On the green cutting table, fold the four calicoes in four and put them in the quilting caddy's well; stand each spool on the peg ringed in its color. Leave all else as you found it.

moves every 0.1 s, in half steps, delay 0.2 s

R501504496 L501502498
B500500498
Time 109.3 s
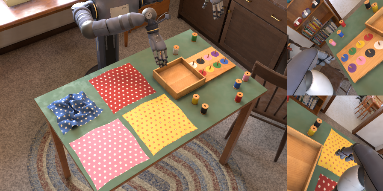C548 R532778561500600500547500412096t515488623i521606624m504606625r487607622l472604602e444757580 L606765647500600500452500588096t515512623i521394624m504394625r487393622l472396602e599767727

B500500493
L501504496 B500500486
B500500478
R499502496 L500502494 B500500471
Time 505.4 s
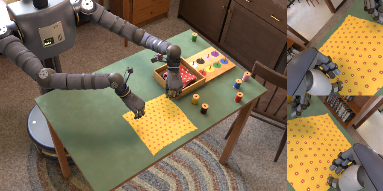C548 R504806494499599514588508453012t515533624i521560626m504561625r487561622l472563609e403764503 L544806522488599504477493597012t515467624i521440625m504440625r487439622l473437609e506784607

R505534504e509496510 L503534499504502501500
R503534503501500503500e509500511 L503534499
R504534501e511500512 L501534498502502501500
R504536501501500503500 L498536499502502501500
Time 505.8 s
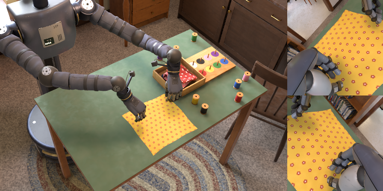C548 R506813494497599515588510453012t515533624i521560626m504561625r487561622l472563609e405763505 L544813522486599507478490597012t515467624i521440625m504440625r487439622l473437609e505786606

R504534501 L500534500501502503500
R502528501 L499528502
R500520500 L500520500
R500514500500500500500 L500514500
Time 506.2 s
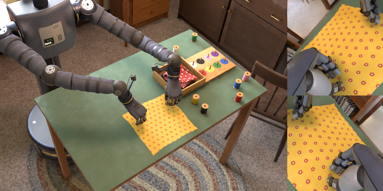C548 R506819495495599516588512453012t515533624i521560626m504561625r487561622l472563609e407765508 L544819522486599508479489597012t515467624i521440625m504440625r487439622l473437609e504788605

R500512500 L500512500
R500510500 L500510500
R500508500 L500508500
R498508499 Lm500499501
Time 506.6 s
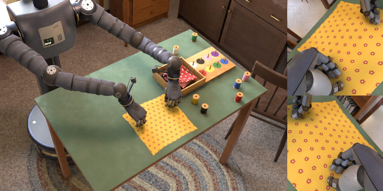C548 R506823494495599516588512453012t515533624i521560626m504561625r487561622l472563609e408766509 L544823522485599508480489597012t515467624i521440625m504440625r487439622l473437609e504789605

L500508500
L500508500502500501500
hold
Lm500497502
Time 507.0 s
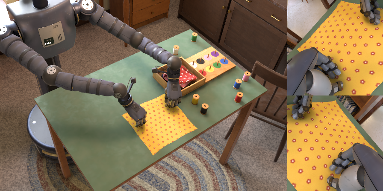C548 R506823495496599516588511453011t515533624i521560626m504560625r487561622l472563609e408767509 L544823522485599508480489597011t515467624i521440625m504441624r487439622l473437609e504789605

R496508501501500503500 L496510501502500501500
R492510499m500502502 L493512502504500499500
R488510498 L489512501
R484510497 L485512499m500496502
R482512496m500503502 L483512500
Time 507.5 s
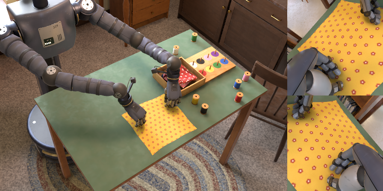C548 R506823495495599516588512453011t515533624i521560626m504559624r487561622l472563609e407767509 L544823522486599509479488597011t515467624i521440625m504441624r487439622l473437609e504789605

R480510495 L481512500m500495503
R477510494m500504502 L477510499
R473510493 L473510497m500494503e500504513
R468512493 L472512497m500494503
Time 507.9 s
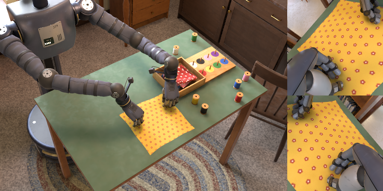C548 R503823495495599516588512453011t515533624i521560626m504559625r487561622l472563609e403767504 L541823522486599510479488597011t515467624i521440625m504442624r487439622l473437609e503791606

R467512493 L470512496
R467512493m499504502 L466512495m500493503
R467510493 L466512495
R467510491 L468512495
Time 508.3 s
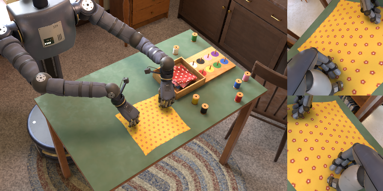C548 R497823494495599516588511453011t515533624i521560626m504560625r487561622l472563609e397768498 L535823521486599510479488597011t515467624i521440625m504441625r487439622l473437609e503792608

R467512491 L468512493
R467512493 L467512493m499493503
R465512492 L467512493501500503500
R465512490 L466512495
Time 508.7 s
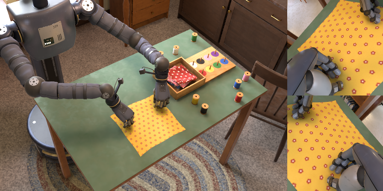C548 R491823493496599516588511453012t515533624i521560626m504561625r487561622l472563609e391769492 L529823520486599510479488597011t515467624i521440625m504440625r487439622l473437609e502794609

R465512490m500503502e469494479 L466514495
R467512491 L467514493m500493503
R467512491 L467514493
R465512490 L467514493m500493504
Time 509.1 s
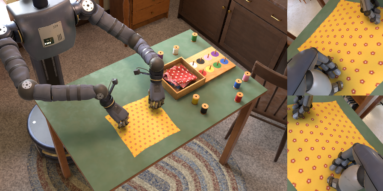C548 R484823491496599516588511453012t515533624i521560626m504561625r487561622l472563609e384769488 L522823519486599509479488597012t515467624i521440625m504440625r487439622l473437609e501796610

R465512490 L466512495
R467512493 L466514495m500493504
R467512493 L467514493
R465512490 L467514493
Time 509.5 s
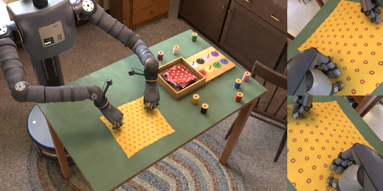C548 R478823490496599516588511453012t515533624i521560626m504561625r487561622l472563609e378769484 L516823518486599509479488597012t515467624i521440625m504440625r487439622l473437609e500797610

R465512490 L467514493
R465510490 L464514494
R467512491m499503502 L466514495m501493503
R467512493 L466514495
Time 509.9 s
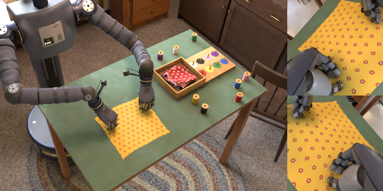C548 R472823489496599516588511453012t515533624i521560626m504561625r487561622l472563609e371769481 L510823516486599509479488597012t515467624i521440625m504440626r487439622l473437609e499799609

R467512493 L467514493
R465512490 L465514492m500493503
R465512490m500503502 L465514492
R465512490e470490490 L466514495
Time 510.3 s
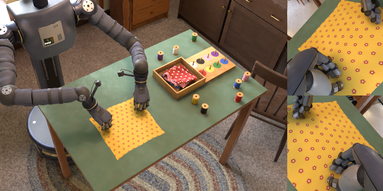C548 R465823487496599516588511453012t515533624i521560626m504561625r487561622l472563609e365769479 L503823515486599509479488597012t515466624i521440625m505440625r487439622l473437609e498800608

R465510492e467494491 L466514495m499493503
R467510493e468498493 L466514495
R469512492e470498494 L468514493
R479512493 L478514497
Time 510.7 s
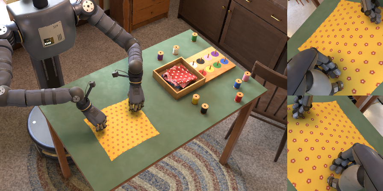C548 R458823486495599516588511453012t515533624i521560626m504561626r487561622l472563609e359768477 L496823513486599509479488597012t515466624i521440625m504440625r487439622l473437609e496802607

hold
hold
hold
R482514496503500503500 L486516497
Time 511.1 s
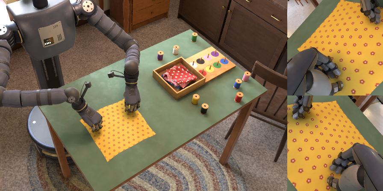C548 R454823485495599516588511453012t515533624i521560626m504560626r487561622l472563609e355768476 L492823512486599509479488597012t515467624i521440625m504440625r487439622l473437609e495803606

R469516492 L472516495
R463516491 L464516494503500503500
R463516491m500503502 L464516494
R465514492 L466516495m500492504
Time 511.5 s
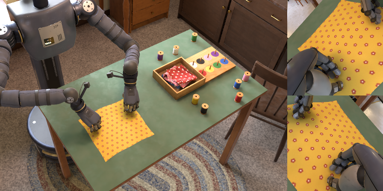C548 R452823485495599516588512454012t515533624i521560626m504560625r487561622l472563609e352768476 L490823512486599509479488597011t515466624i521440625m504440625r487439622l473437609e495803605

R465514492m500504502 L468516495
R465514492 L465516497
R465514492 L465516497
R464514494 L465516497m500491504
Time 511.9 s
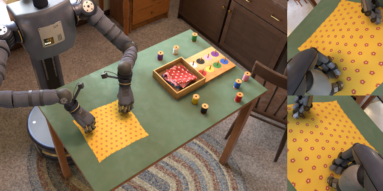C548 R446823483495599516588512454011t515533624i521560626m504560625r487561622l472563609e346768475 L484823511486599509479488597011t515466624i521440625m504440625r487439622l473437609e493804603

R466514495 L465516497
R466514495 L465516497
R464514494 L465516497
R463514496m499504502 L465516497
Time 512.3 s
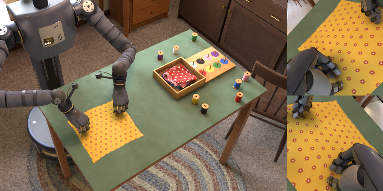C548 R439823482495599516588512454012t515533624i521560626m504560625r487561622l472563609e339768475 L477823510486599509479488597011t515466624i521440625m504440625r487439622l473437609e491806601

R463514496 L465516498
R465514497 L465516498
R465514497m499504503 L466514499
R465512498e467490504 L466514501
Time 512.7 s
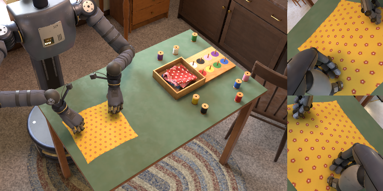C548 R432823482495599516588512454012t515533624i521560626m504560625r487561622l472563609e332768476 L470823509486599509479488597011t515466624i521440625m504440625r487439622l473437609e489807599

R465512498e469488504 L466516501m500491504
R465514498 L466516501
R464514500m500503502 L465516503
R463514502 L465516503
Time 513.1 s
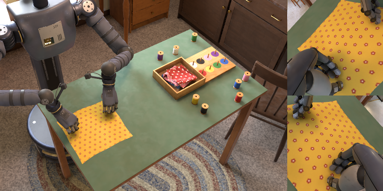C548 R425823481495599516588512454012t515533624i521560626m504561626r487561622l472563609e326766476 L463823509486599509479488597012t515466624i521440625m504439625r487439622l473437609e487808597

R463514502 L465516505m500491504
R463514502 L465514505
R465514505 L464514507m500492504
R466514507 L466516507
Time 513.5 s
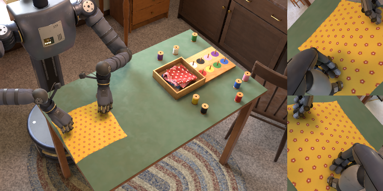C548 R419823482495599516588512454012t515533624i521560626m504561626r487561622l472563609e319765478 L457823509486599509479488597012t515466624i521440625m504439625r487439622l473437609e484810596

R466514507 L467516510m500493504
R467514510 L468516512
R466512512 L468516514m500494504
R470512513 L470516515
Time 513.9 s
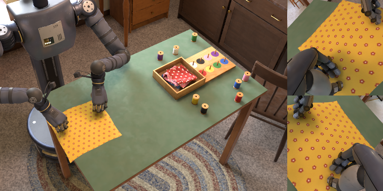C548 R412823483495599516588512454012t515533624i521560626m504560626r487561622l472563609e313765480 L450823511486599509479488597012t515467624i521440625m504438626r487439622l473437609e482811594

R474512514m500503501 L473516516
R478514514 L475518517m500496502
R480512514 L475520517
R506502496500500500500 L503504497500500500500m500498501
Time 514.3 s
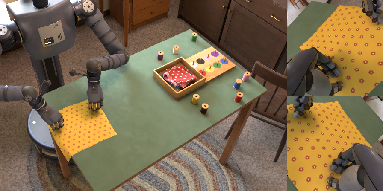C548 R407823486495599516588512454012t515533624i521560626m504561626r487561622l472563609e308764482 L446822513487599509479489597013t515467624i521440625m504436627r487439622l473437609e481812594

Lm500499500
L501504498m500501500
Rm500501501 Lm500503498
Lm500504497
